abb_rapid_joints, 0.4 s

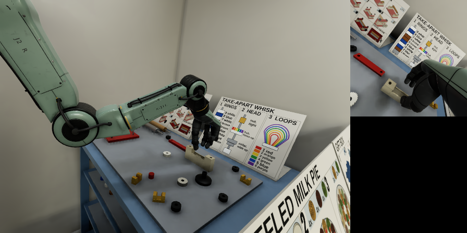R joints 21 20 97 12 -82 -17, 669 -159 99, 0 1 -100, 100 -3 0, 36, tips 19 28 148, 31 83 150, 9 84 150, -13 48 79. Torso joints 739. Base. Camera 121 -541 370, 68 69 -25, 73 -68 13
MoveAbsJ [20.7,20.3,96.9,11.8,-82.0,-16.9], vmax, fine, tool0;
g_MoveTo 36.1;
Set_thumb [19.5,28.4,148.1];
Set_index [30.7,83.2,150.5];
Set_middle [8.6,84.0,149.9];
Set_ring [-13.3,48.1,79.4];
Set_torso [739.3];
Set_base [0.0,0.0,0.0];

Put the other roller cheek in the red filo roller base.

MoveAbsJ [20.3,20.2,96.6,10.9,-81.6,-16.4], vmax, fine, tool0;
g_MoveTo 36.5;
Set_thumb [19.6,27.3,148.7];
Set_index [30.7,84.2,150.5];
Set_middle [8.6,85.0,149.9];
Set_ring [-13.4,48.7,79.1];
